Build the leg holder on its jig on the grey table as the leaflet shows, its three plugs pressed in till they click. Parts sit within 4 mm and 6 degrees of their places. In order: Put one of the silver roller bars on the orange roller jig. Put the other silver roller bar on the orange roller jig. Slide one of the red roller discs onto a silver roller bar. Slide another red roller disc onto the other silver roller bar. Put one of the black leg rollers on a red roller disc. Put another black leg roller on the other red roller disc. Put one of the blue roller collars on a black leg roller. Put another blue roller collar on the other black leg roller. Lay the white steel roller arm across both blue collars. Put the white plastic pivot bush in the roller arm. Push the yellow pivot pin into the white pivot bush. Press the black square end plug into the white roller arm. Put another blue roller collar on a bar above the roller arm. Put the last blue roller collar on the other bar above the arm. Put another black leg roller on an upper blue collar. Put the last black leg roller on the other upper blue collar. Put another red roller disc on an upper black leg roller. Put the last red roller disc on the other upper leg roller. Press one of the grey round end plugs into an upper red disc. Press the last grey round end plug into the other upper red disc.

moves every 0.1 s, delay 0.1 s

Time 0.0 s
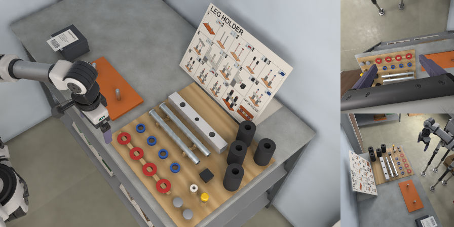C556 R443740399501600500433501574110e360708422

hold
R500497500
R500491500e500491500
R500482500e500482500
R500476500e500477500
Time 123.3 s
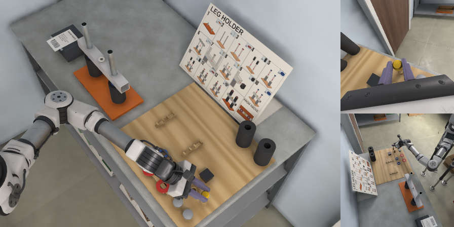C556 R526789367576561477471500404025e407756430

R492472511500498500500
R485472521500496500500
R476473531500494500500
R469475537500493500500e457482510
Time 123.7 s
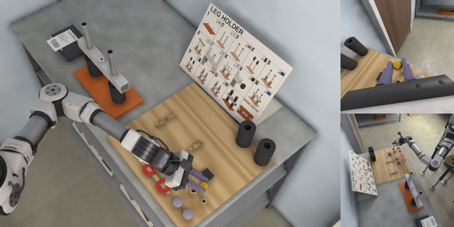C556 R522778373576561480475500403025e399750433

R465477539500493500500
R463479539500493500500
R462481539500493501500
R462481539500492501500
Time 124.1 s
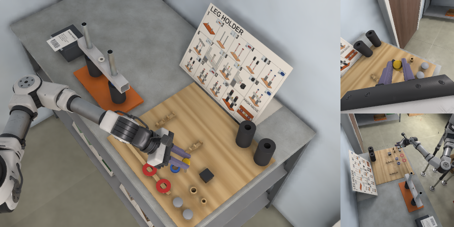C556 R507768390578561489485500401025e377743435

R461482538500492500500
R461482538500492500500
R461482539500491500500
R461482539500491500500
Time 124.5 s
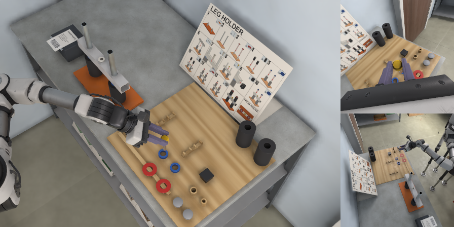C556 R490760406579561498497500400025e356740431

R461483540500491500500e454490482
R461483540500491500500e458490480
R462483541500491500500e462496480
R463484542500491500500e466498480
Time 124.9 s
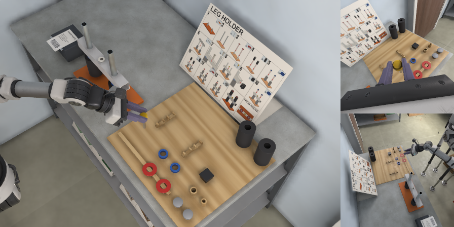C556 R473752423579561509511500401025e337737423

R464485544500490500500e472496481
R465484545500490501500e475496483
R466485545500490500500
R468486547500490500500
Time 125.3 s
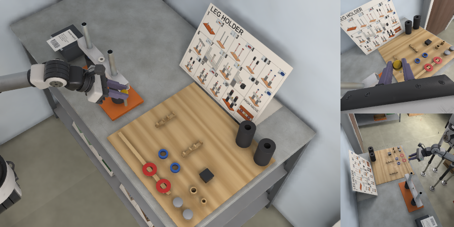C556 R457746441576561519525500403025e327736416

R470487549500489500500
R471489550500489500500
R474491552500489500500
R476494554500488500500
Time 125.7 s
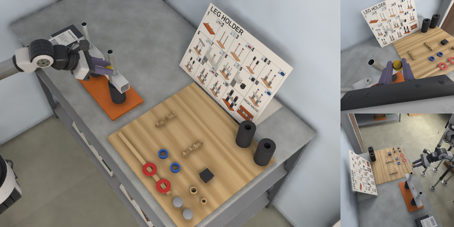C556 R444741462573561531539500408025e323735413

R480498556501488500500
R483504555501489500500
R488511548501490500500
R493518537500491500500
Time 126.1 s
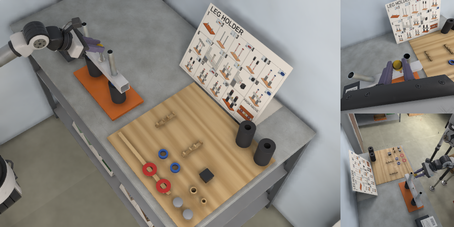C556 R436741486567561542554500416025e326735415

R497522522500493500500
R499523510500495500500
R500515503
R500506500
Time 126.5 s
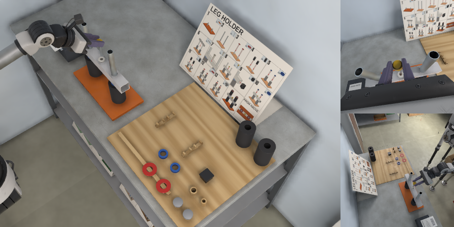C556 R435750494563562548561499421025e327738416

hold
hold
hold
R499500500
R497500500501500500500
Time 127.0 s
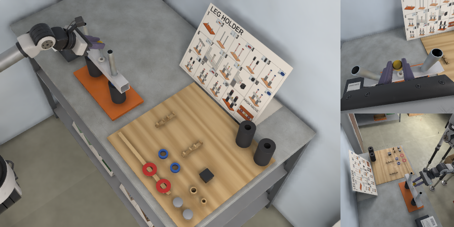C556 R434751494563562548561500421025e327738416

R496500500
R497500499
R498501499
R499503500
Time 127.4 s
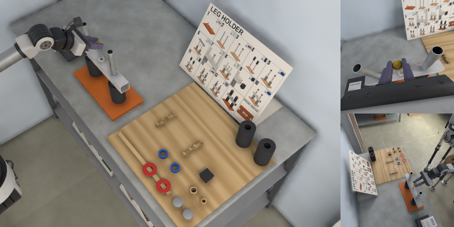C556 R433751494563561549561500421025e326738415

R500505500
R500505500
R500505500
R500505500
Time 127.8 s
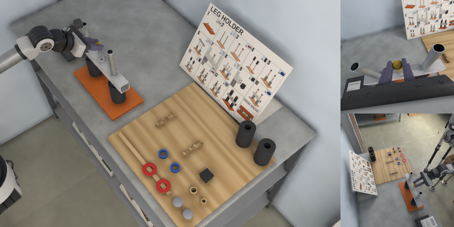C556 R433753494563561549561500421025e325740414

R500505500
R500505500
hold
hold
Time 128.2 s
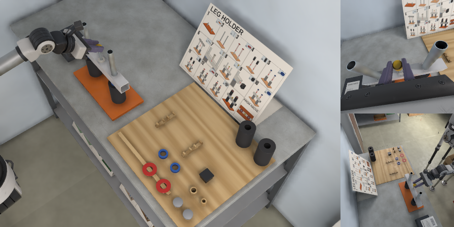C556 R433755494563561549561500421025e325741414

hold
R500506500
R500513500
R500516500
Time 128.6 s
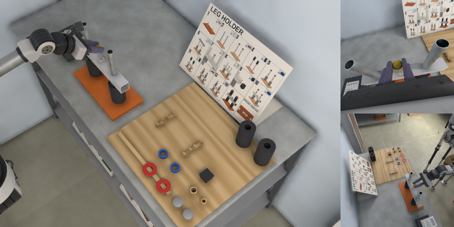C556 R433757494563561548561500421025e325742414

R500516500
R500516500
R500515500501500499500
R500513500
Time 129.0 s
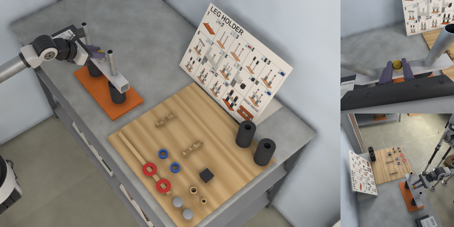C556 R433764494563561549561500421025e325746413

R500510500
R500505500
hold
hold
